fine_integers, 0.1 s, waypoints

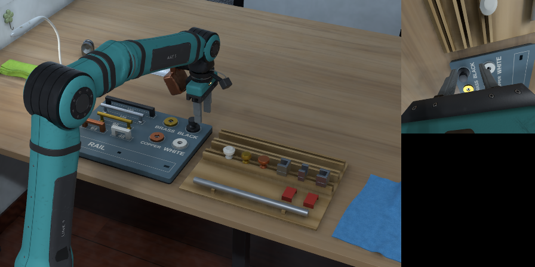R 741 -197 857, 0 0 -100, -99 16 0, 50. Camera -801 -661 1935, 78 24 -58, 28 -96 -2
74090,-19734,85744,20301,-23944,46,5043

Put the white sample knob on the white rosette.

68725,-26116,85933,20255,-23911,195,5043
